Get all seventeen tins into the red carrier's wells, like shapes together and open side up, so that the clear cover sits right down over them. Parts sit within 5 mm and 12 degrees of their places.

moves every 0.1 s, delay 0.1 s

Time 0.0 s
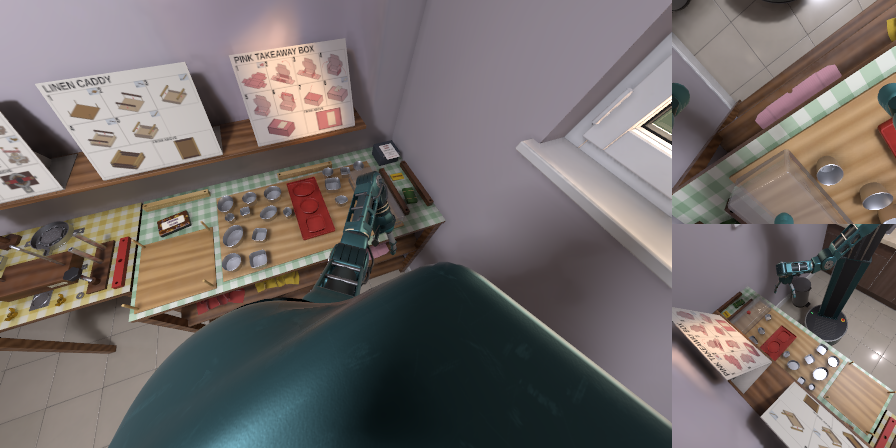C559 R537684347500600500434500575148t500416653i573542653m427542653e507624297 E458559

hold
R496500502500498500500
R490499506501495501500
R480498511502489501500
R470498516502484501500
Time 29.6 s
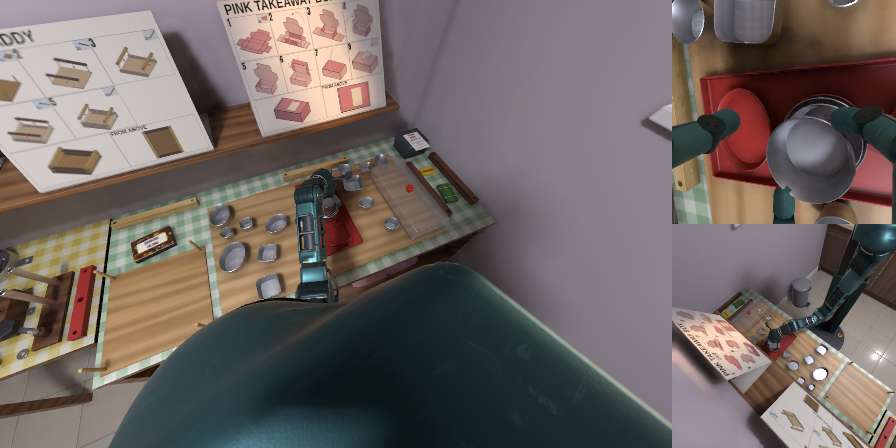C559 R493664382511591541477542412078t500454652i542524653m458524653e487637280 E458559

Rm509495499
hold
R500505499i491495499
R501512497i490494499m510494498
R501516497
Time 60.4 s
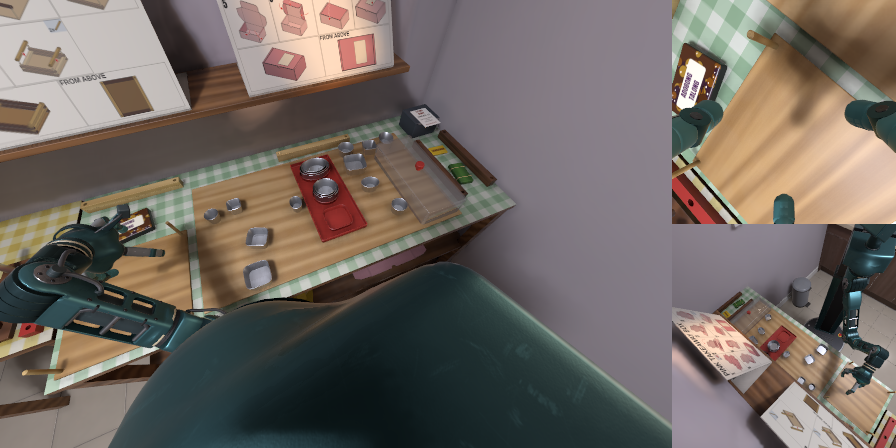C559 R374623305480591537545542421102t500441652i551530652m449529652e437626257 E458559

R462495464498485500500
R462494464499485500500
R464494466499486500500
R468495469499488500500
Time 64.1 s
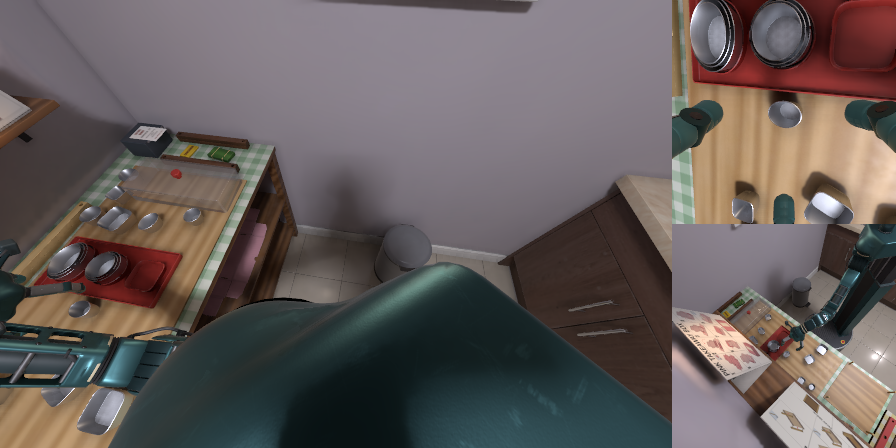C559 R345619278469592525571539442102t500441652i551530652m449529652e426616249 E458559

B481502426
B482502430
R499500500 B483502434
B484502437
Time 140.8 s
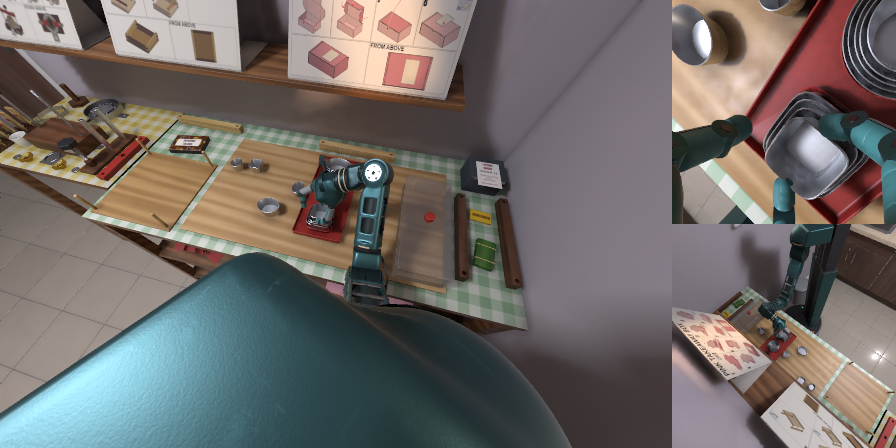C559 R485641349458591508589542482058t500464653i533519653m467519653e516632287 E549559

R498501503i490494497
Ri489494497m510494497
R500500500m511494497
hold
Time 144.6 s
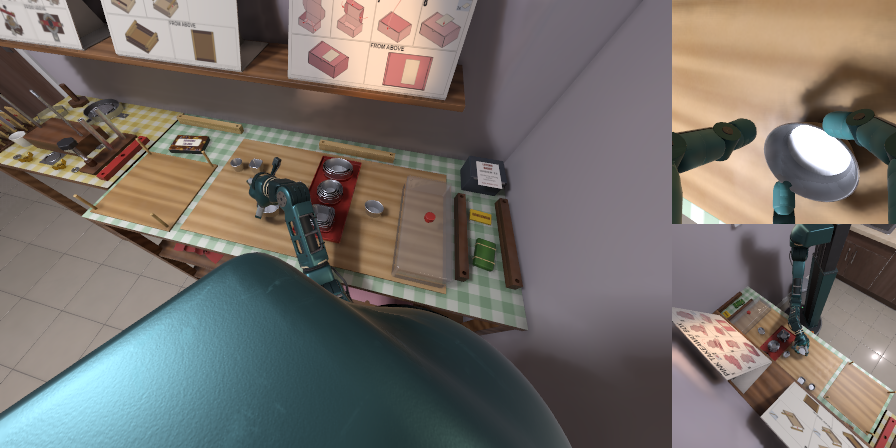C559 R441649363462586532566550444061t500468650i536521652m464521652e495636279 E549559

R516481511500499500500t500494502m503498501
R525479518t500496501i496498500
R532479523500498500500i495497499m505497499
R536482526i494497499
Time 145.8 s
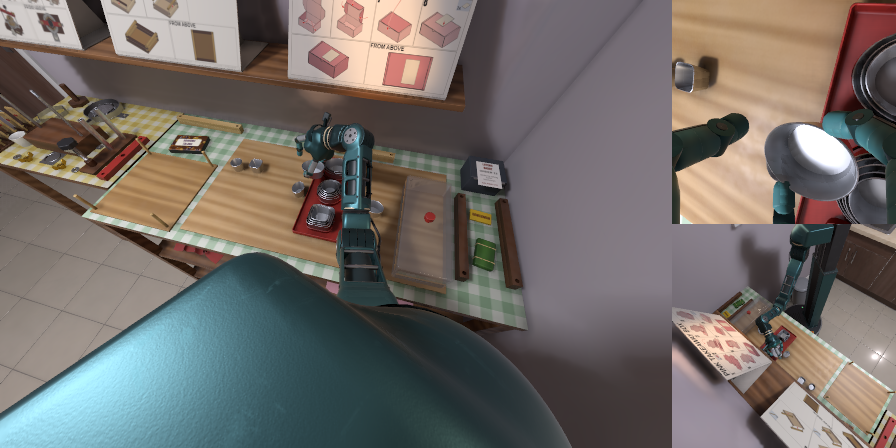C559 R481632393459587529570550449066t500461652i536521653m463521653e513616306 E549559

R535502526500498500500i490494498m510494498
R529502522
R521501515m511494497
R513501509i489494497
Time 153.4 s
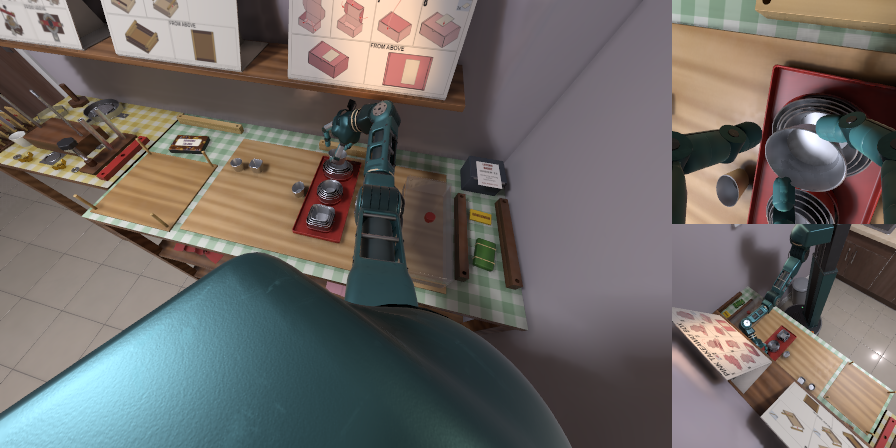C559 R500633406466591525573542446051t500472649i531518652m468518652e522596317 E549559

R503516500
R501515500
R499512500
R497508501
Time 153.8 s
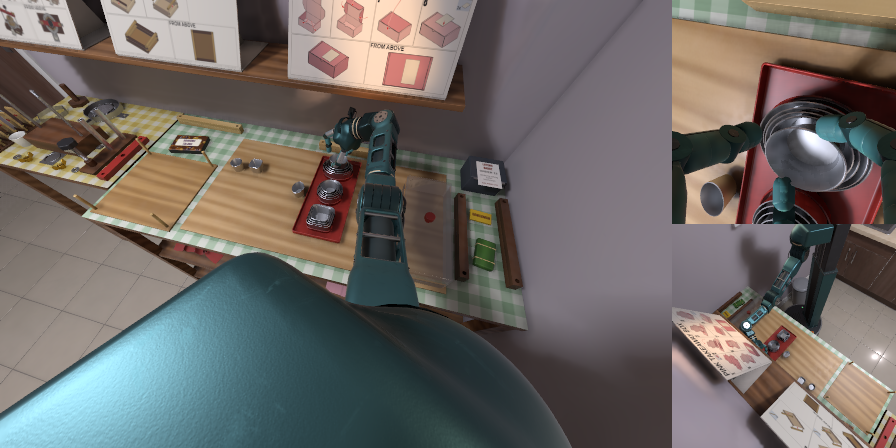C559 R501640406465591524574542448051t500472649i531518652m468518652e522595318 E549559

R497504501
R499501500
hold
hold
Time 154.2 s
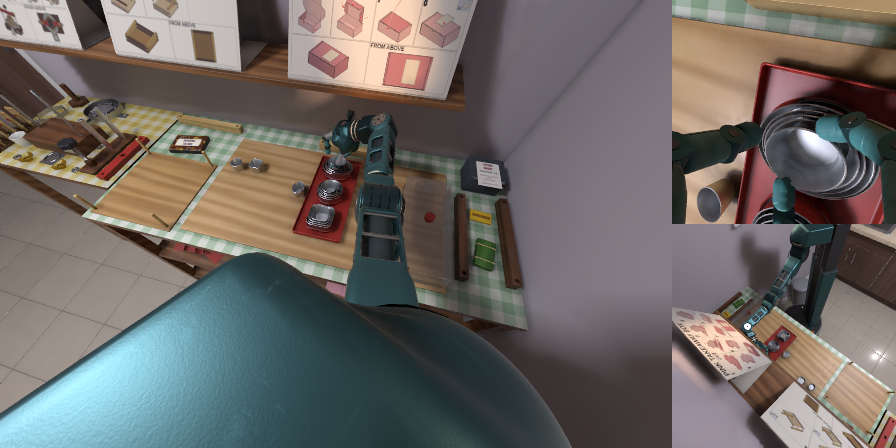C559 R500641406465591524574542448051t500472649i531518652m468518652e522595318 E549559

R500499500
R500498500t500497501i491495497m509495497
Rt500487503i501500500m499500500
Rt500480503i510506501m490506501
R500498500t500481502i512507501m488507501
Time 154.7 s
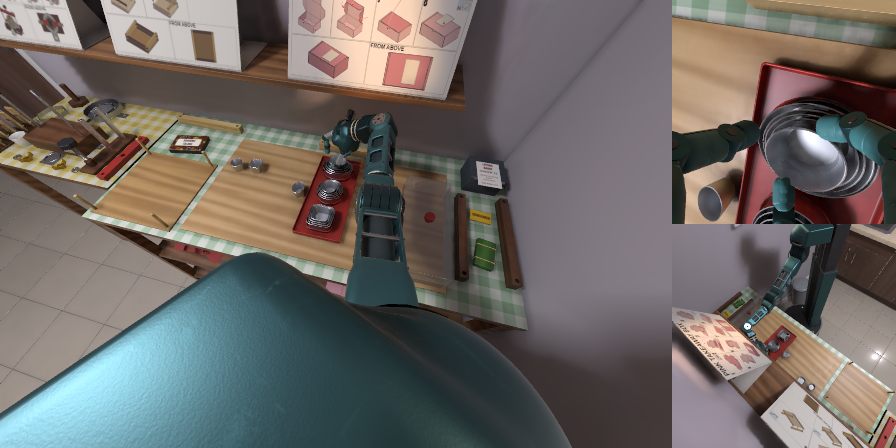C559 R500641406465591524574542448055t500468651i532518652m467519652e522595318 E549559

R501496500t500489500i511507500m489506500
R504492498500501500500i505503500m495503500
R508490494501503501500
R517491487502506502500
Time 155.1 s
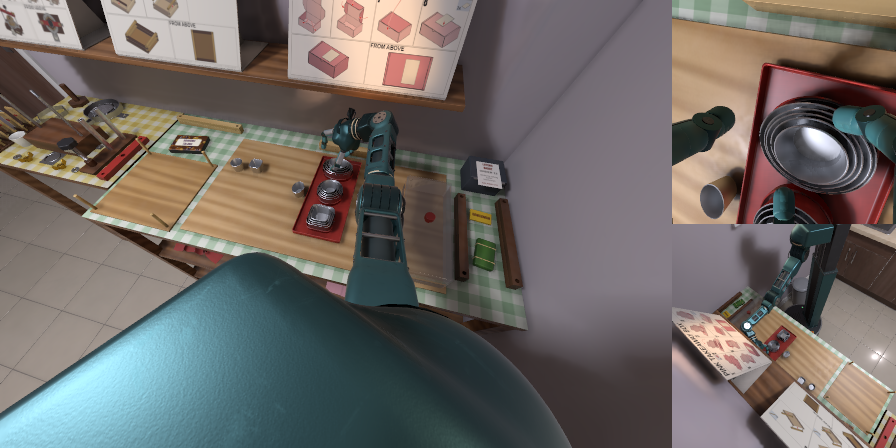C559 R501639406466591524574542447085t500450652i544525653m456526653e522596317 E549559

R527492480502510503500
R537492474503514504500m501500500
R542491469504516505500
R544491467505517504500
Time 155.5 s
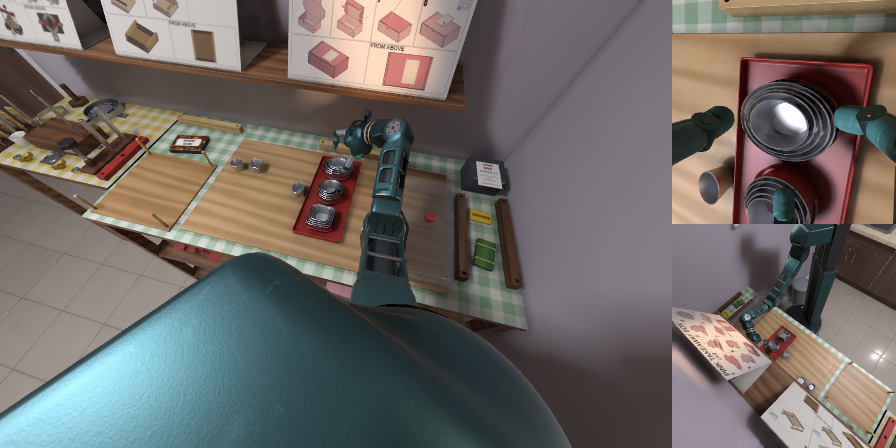C559 R512635398466588533563547439085t500449652i544525653m455526653e526612307 E549559

R545492467505517504500
R545492468505517504500
R545491469505517503500
R545491469505517503500
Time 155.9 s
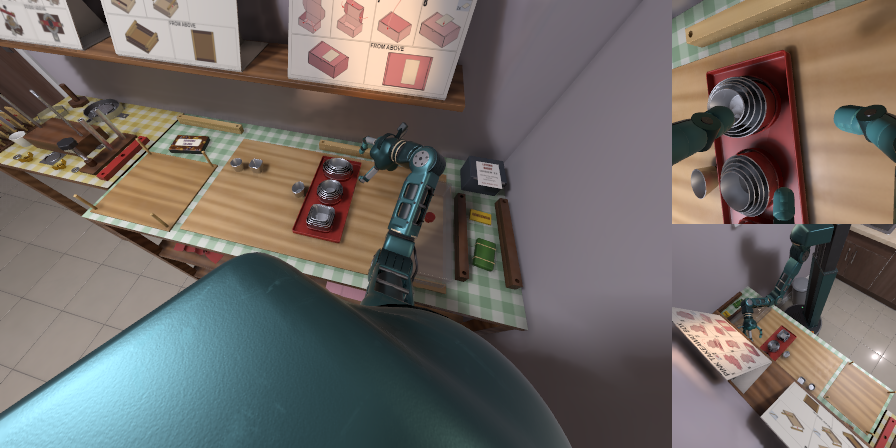C559 R531631384471583548543556429085t500450652i544525653m456525653e532626291 E549559

R544491468505517503500
R544492468505517502500
R544492469506517501500
R544492469506517501500
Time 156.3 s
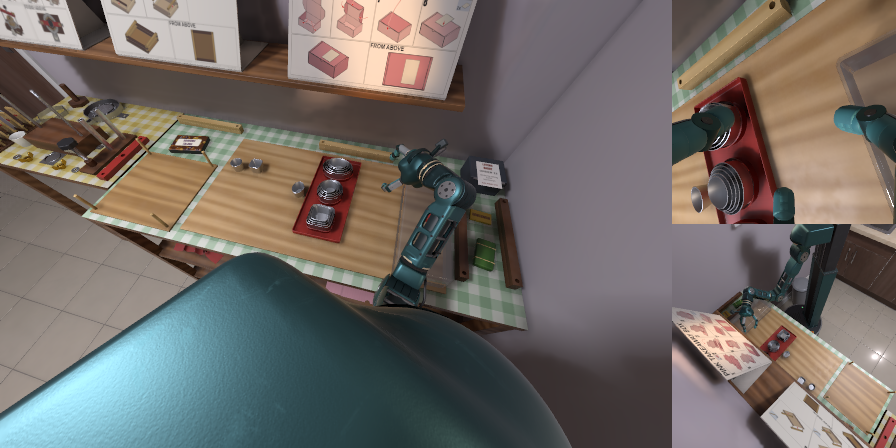C559 R551627370482577561521563426085t500450652i544525653m456525653e535633278 E549559

R544491468506517501500
R544491468506517500500
R543492469506517500500
R541493471505516500500
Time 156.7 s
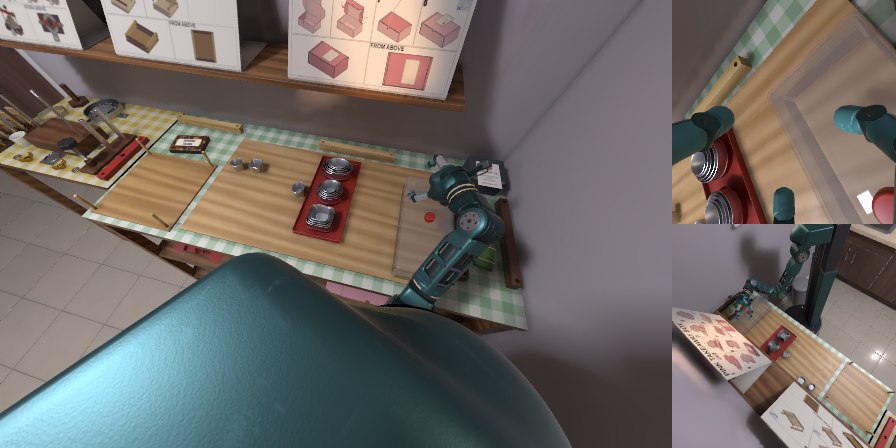C559 R570623356498571571502571429085t500450652i544525653m456525653e536637267 E549559

R537493474505515499500
R529494480504512499500
R519496486503508499500
R510499493
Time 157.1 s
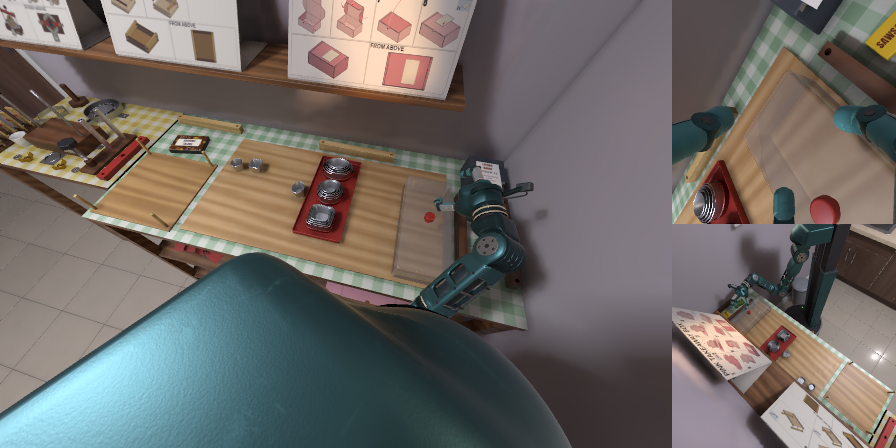C559 R586620344514565575487576436085t500450652i544525653m456525653e536639261 E549559

hold
hold
hold
B497500499
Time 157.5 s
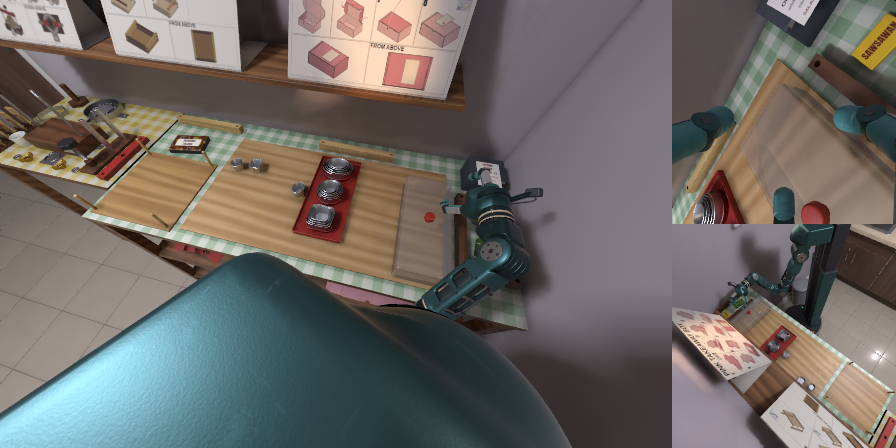C559 R589619343517564575486577438085t500450652i544525653m456525653e536640260 E549559

B488500497
B475500497
B463500500
B453499501
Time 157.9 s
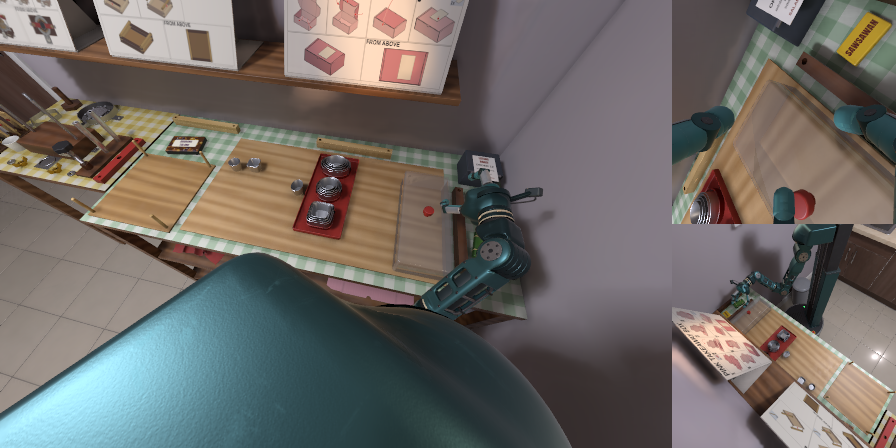C559 R588620342517564575486577437085t500450652i544525653m456525653e536640261 E549559

B445499498
B440499495
B437499492
B437499491
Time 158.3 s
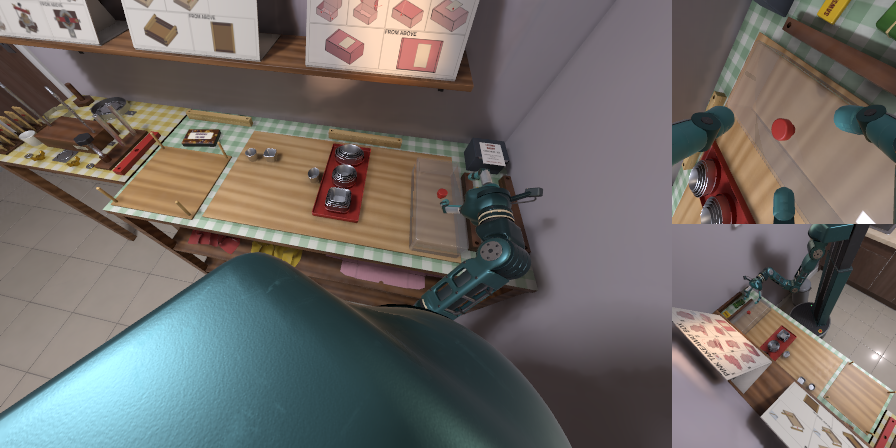C559 R589619343517564575486577437085t500450652i544525653m456525653e538640262 E549559

B439499490
B445498491
B453498491
B464498490
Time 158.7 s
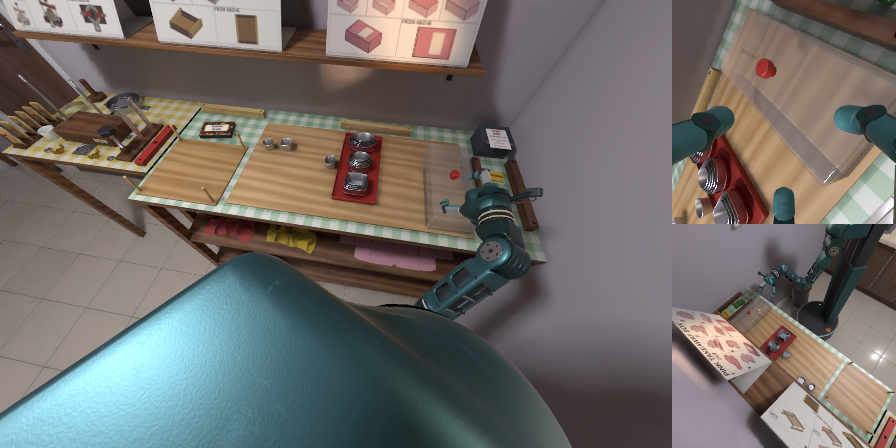C559 R589619343517564575486577438085t500450652i544525653m456525653e539640262 E549559

B475498491
B488498495
B499498500
B506498510
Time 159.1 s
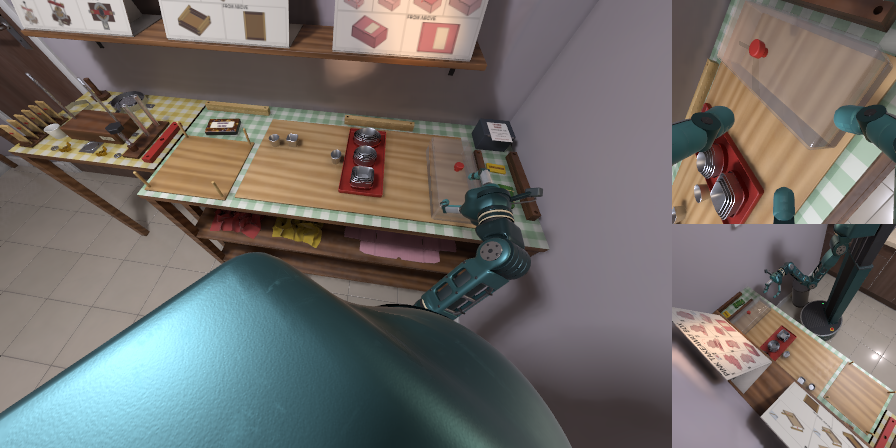C559 R589619343518564575486577438085t500450652i544525653m456525653e537640261 E549559

B511498523
R500500501 B515499535
R499499501 B519499547
B523500556
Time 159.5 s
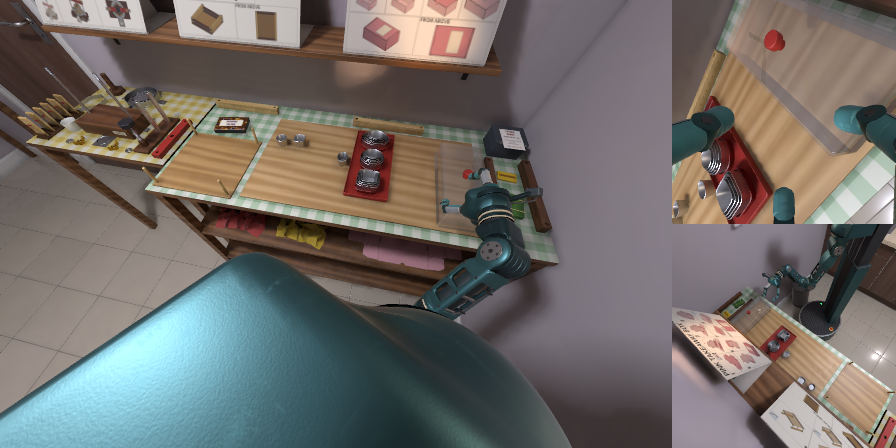C559 R589619343517564575486577438085t500450652i544525653m456525653e536640259 E549559

R500501501 B527500565
B530501573
R500501501 B533501580
R499500501 B535502585
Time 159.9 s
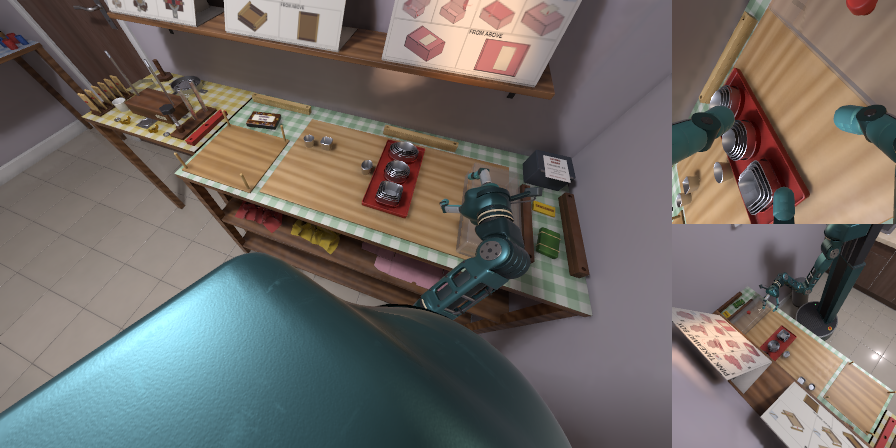C559 R589619343517564575486577438085t500450652i544525653m456525653e535640258 E549559

B535502588
R499500501 B535503589
B536503587
B535503583
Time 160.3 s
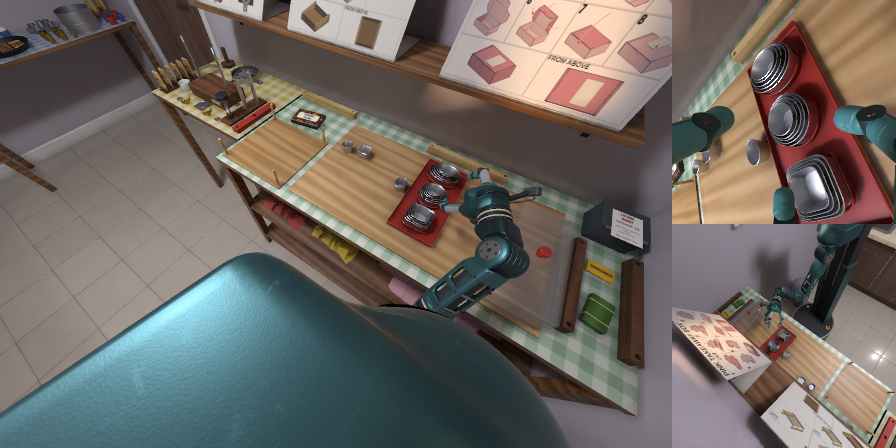C559 R588619343517564575486577438085t500450652i544525653m456525653e535640258 E549559

B533503579
B531503574
B528502566
R500499499 B524502557
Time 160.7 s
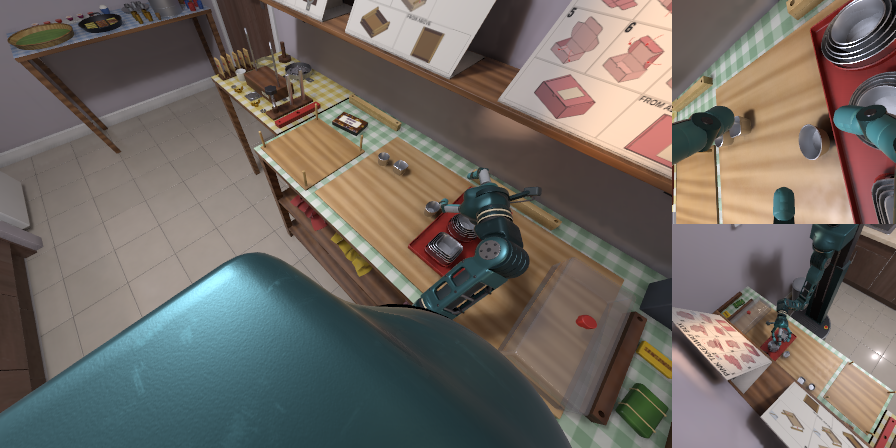C559 R588619343517564575486577437085t500450652i544525653m456525653e535640258 E549559

B520502548
R500499499 B516501537
R500500499 B511501524
B506501513
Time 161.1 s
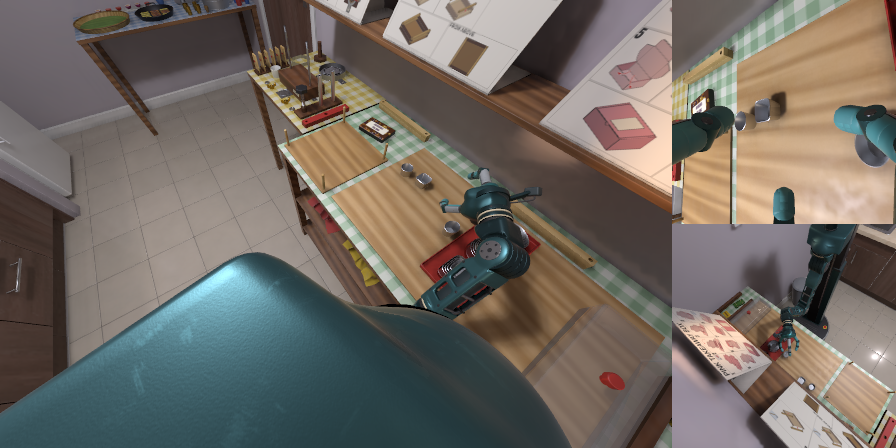C559 R588619343517564575486577437085t500450652i544525653m456525653e536640259 E549559

R501499498
hold
hold
hold
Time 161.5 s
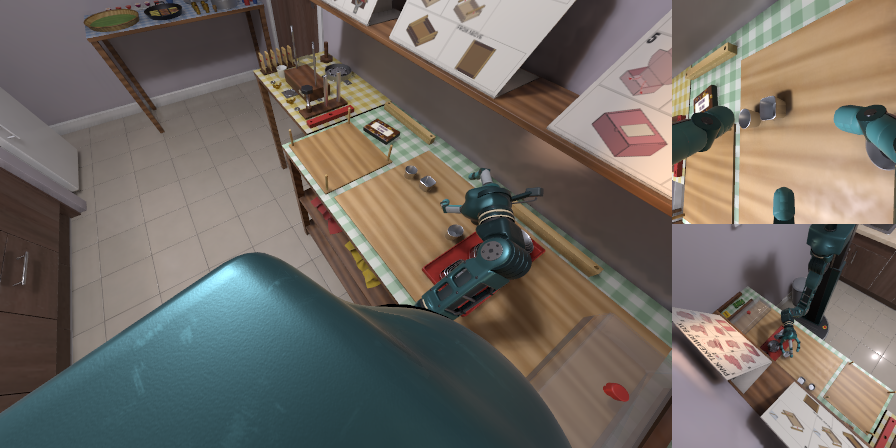C559 R589619343517564575486577438085t500450652i544525653m456525653e536640260 E549559

hold
hold
hold
R498503508498499500500t500502500i498499500m502499500 B500500500
R495506517496498501500
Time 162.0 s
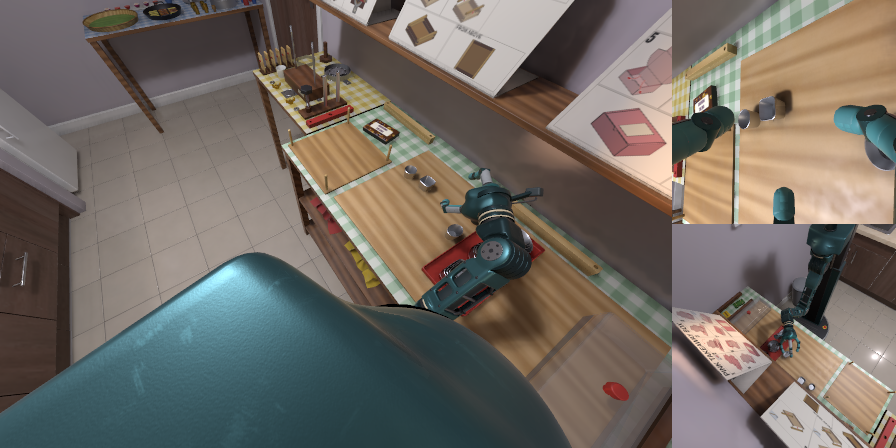C559 R589619343517564575486577438085t500450652i544525653m456525653e536640260 E549559

R492510528493497502500t500506500i493496499m507496499
R489513537491497502500t500503500i497498500m503498500
R487515543490496501500t500505499i494497499m506497499
R486517546489495501500t500499500i501500500m499500500
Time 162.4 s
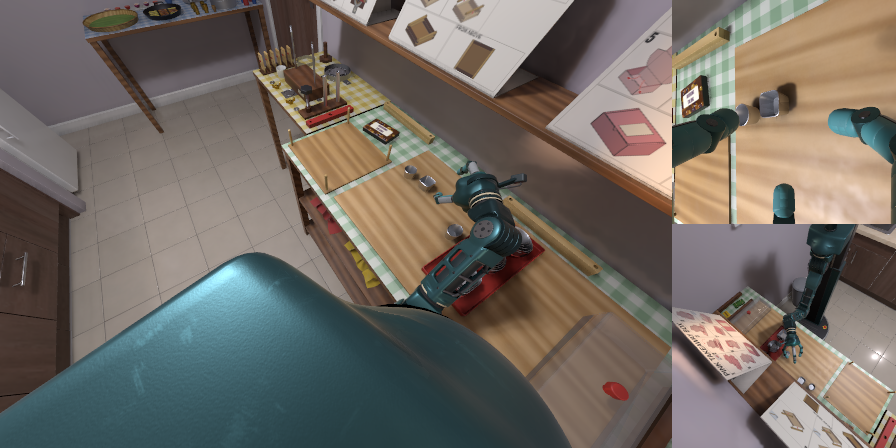C559 R586623352513570570487571431076t500453652i540523652m460523652e538637268 E549559

R486517548489495502500t500499500
R486517548489495502500
R486517548489495501500
R486516547489496500500
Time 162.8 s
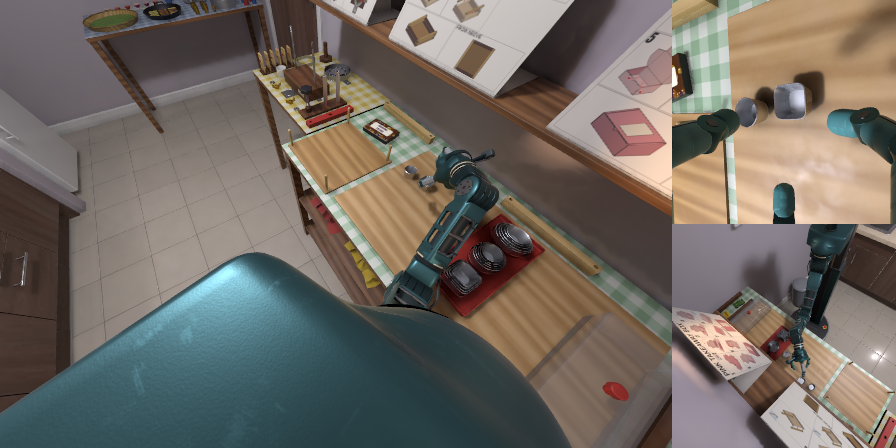C559 R580631374506582556491557418075t500454652i540523652m460523652e541628282 E549559

R486516547489496500500
R487516545489496500500
R489513538491496500500
R491510529494497500500
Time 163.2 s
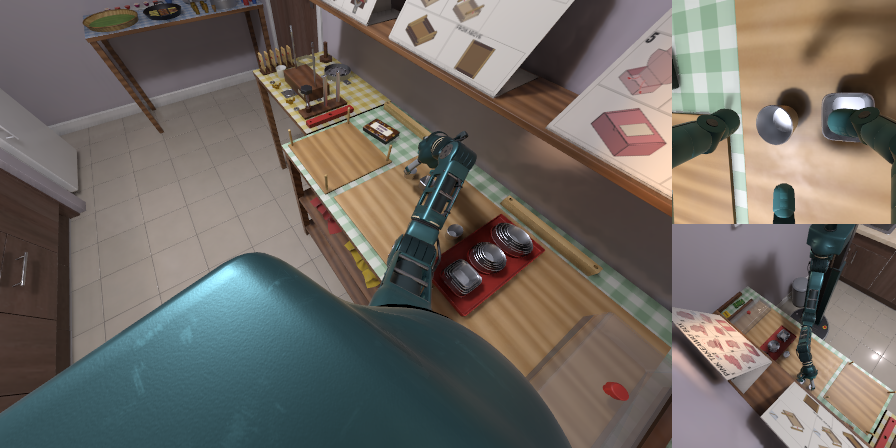C559 R575638392502590543495543410076t500454652i540523652m460523652e542613299 E549559

R494507519496498500500
R498504511
R500501505
R500500501500500499500
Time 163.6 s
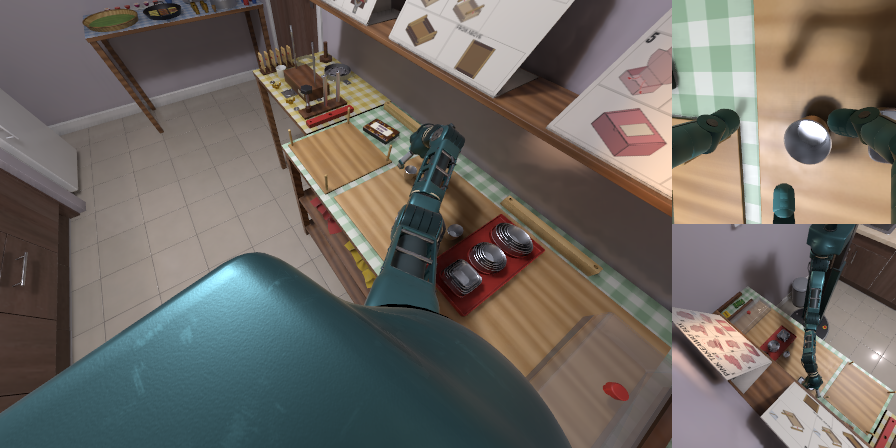C559 R571643403500594534499534406076t500454652i540523652m460523652e542601308 E549559

hold
R500500500500500500500
hold
hold
R500509499t500502500i498499500m502499500
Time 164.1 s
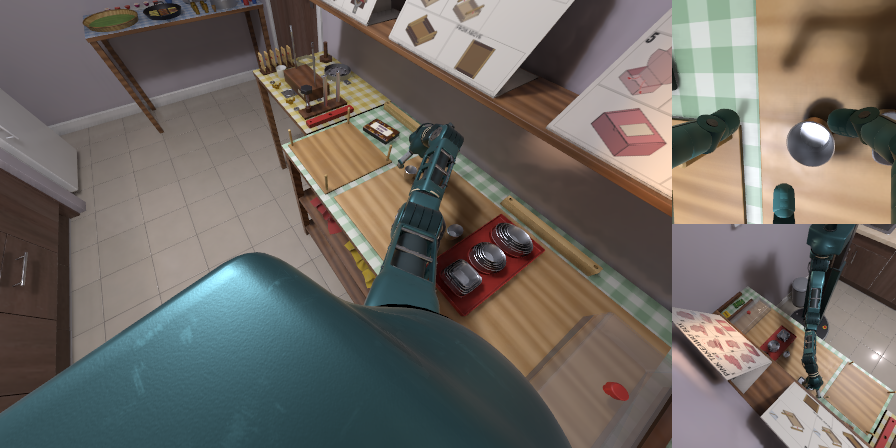C559 R571643404500594534499534406076t500454652i540523652m460523652e542601308 E549559

R500518499t500508500i493496500m507496500
R500518499t500512500i490494500m510494500
R500512499t500511500i490494500m510494500
R500506499t500501500i497498500m503498500
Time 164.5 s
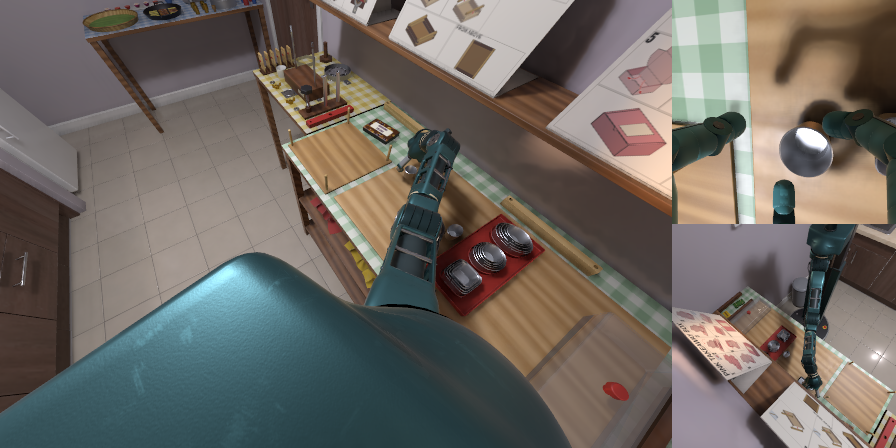C559 R571648404500594534499534406062t500461652i534520652m466520652e542602308 E549559

Rt500505499i493496498m507496498
Rt500504500i497498500m503498500
Rt500503500i496498499m504497499
Rt500505498i491495497m509495497
